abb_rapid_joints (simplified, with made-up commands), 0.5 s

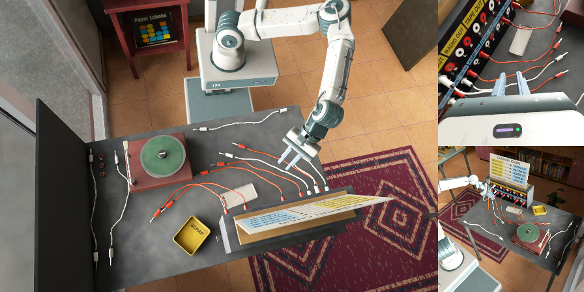R joints -72 63 -84 98 44 51 36, 614 113 130, 36 -43 -83, -77 -64 -1, 23. Torso joints 393. Camera 882 -194 1020, -37 9 -93, 12 99 5
MoveAbsJ [-72.5,62.6,-84.4,98.5,44.1,51.5,35.9], v10, fine, tool0;
g_MoveTo 23.0;
Set_torso [393.2];

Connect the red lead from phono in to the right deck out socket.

MoveAbsJ [-71.2,69.1,-87.7,99.5,42.3,61.4,53.8], v150, fine, tool0;
